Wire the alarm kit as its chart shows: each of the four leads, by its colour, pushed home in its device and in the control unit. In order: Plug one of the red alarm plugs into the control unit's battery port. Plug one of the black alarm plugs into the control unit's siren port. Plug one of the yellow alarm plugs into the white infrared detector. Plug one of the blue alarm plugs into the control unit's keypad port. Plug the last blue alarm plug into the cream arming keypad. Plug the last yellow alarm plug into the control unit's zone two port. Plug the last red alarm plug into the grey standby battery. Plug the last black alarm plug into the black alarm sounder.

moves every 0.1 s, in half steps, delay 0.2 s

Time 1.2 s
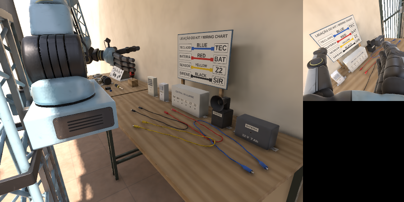C520 R470524503599507492490543410152t500408676i530590678m500590678r470590678e404420448

hold
Ri500503499r500503499
Ri500513494r500513494
Ri500520490r500520490
Ri500528483r500528483
Ri500522485r500522485
Ri500512491r500512491
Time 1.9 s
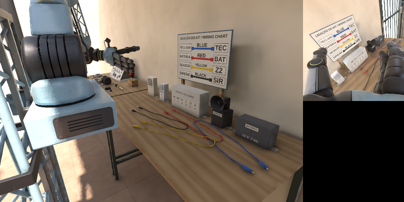C520 R470524503599507492490543410152t500408676i530605671m500590678r470605671e404420448

Ri500506495r500506495
Ri500503497r500503497
hold
R504504500503500504500t500504500i500502498m500497500r500502498
R509512500505498509500t500507500m500493500
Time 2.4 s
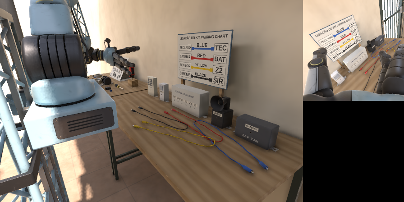C520 R470524503599507492490543410152t500407676i530623659m500590678r470623659e404420448

R518522500510498520500t500510500m500490500
R528534498516496532500t500510500m500490500
R537544498520496541500t500510499m500490499
R540550499522496546500t500508499m500490499
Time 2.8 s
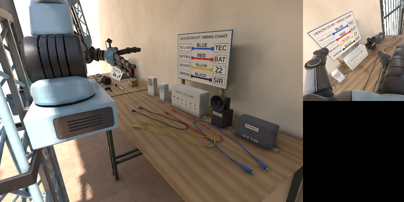C520 R471527503599514493488546412145t500414676i530622660m500583679r470622660e407419447

R540552499522498551500t500507500m500489500
R542552500522498551500t500506500m500489500
R542552500522498551500t500507500m500489500
R542554500522498551500t500507500m500489500
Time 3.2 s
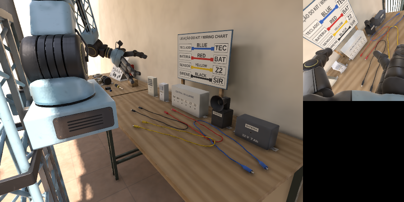C520 R479538503590543500475553419122t500425676i530622660m500570678r470622660e417411440

R540554499521500552500t500508500m500489500
R543554498521500552500t500508500m500489500
R545558499521502552500t500509499m500488497
R546562498519504553500t500509499m500488492e562498492
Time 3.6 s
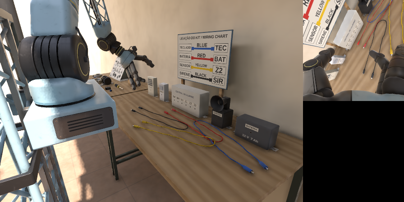C520 R487550504571570508456553427101t500432676i530622660m500556678r470622660e430406433

R540556499516502545500t500509500m500488488e554506504
R530542501510502534500t500509500m500490485e550508506
R522534500506502525500t500509500m500490489e553510505
R522530500505502522500t500510496m500490494e560510504
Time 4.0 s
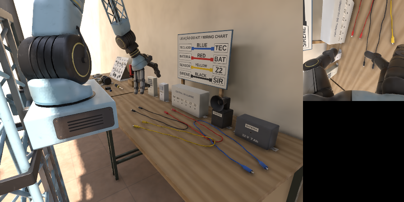C520 R495562504544588517438544435075t500442676i530622660m500540671r470622660e441405431

R522532500505502522500t500511491m500490499e569512500
R523536498505502522500t500511486m500489500e580516501
R525540499501504521500t500511485m500495500e586522501
R526542501501504521500t500510490m500495500e590526501
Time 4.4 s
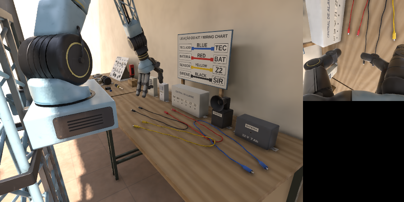C520 R499569504530593520430536438051t500454673i530622660m500528660r470622660e453407432

R524544501499504520500t500509495e594530499
R527550500499504520500t500507499e598538500
R534570499492508521500t500506501e605556517
R540588499484510519500t500506501e607576531
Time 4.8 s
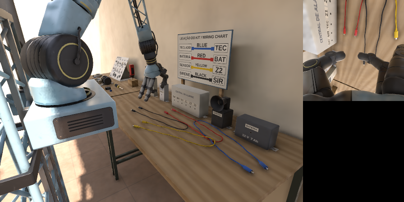C520 R504578504517596520424526441031t500467657i530622660m500521660r470622660e469412433

R537590502481508515500t500506500
R530578501483506512500t500505500
R522564500487506509500t500501499m500498499
R519554502488504506500m500500499
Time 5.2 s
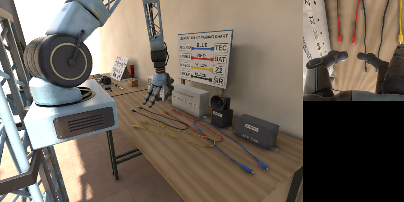C520 R511594504506599510418511444023t500474658i530622660m500520660r470622660e489426439

R514546502491502505500
R508534502494500504500t500503499i500501499m500496498r500501499
Rt500506498i500497502m500492497r500497502
R500504500t500507498i500493505m500490496r500493505
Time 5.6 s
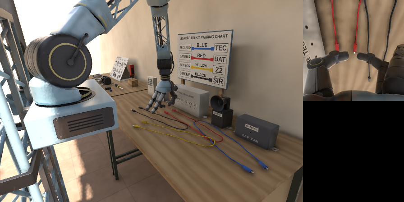C520 R515606504501600501416501446021t500475657i530622660m500520659r470622660e498438444

Rt500500501i500505496m500504502r500505496
Rt500498502i500507495r500507495
Ri500508494r500508494
R500504496499502502500i500505495r500505495
